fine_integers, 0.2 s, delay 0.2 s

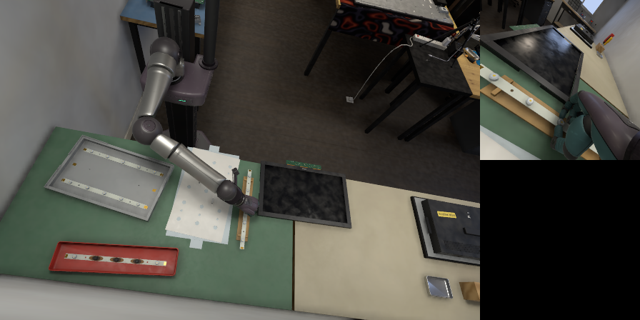R 500 466 859, 0 0 -100, -5 100 0, 6, tips 17 31 107, 18 60 108, 6 44 74, -10 40 66, -21 39 60. Base. Camera 852 314 1922, -48 7 -87, -16 97 16
49981,46601,85949,769,-31364,11,603,1741,3065,10672,1804,5982,10820,636,4353,7418,-979,4045,6575,-2144,3857,5975,0,0,0

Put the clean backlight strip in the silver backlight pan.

49987,46599,85955,770,-31365,13,57,1847,3793,10254,1982,5182,10361,636,4353,7168,-979,4045,6325,-2094,3907,5725,-5,8,0
